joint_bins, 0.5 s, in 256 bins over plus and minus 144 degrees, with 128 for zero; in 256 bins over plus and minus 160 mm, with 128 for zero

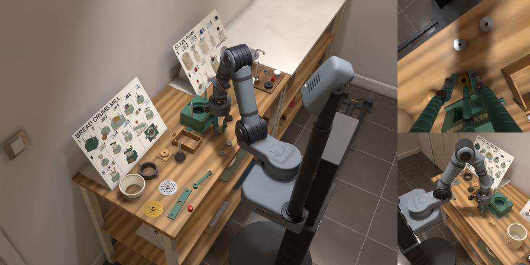R joints 9 23 22 138 -7 24 -48, 430 -164 24, 0 -1 -100, -19 98 -1, 38. Torso joints 714. Base. Camera -157 994 1423, 35 -58 -74, -86 -52 0

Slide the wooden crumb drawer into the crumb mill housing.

128 128 128 128 128 128 128 30 128 128 128 128
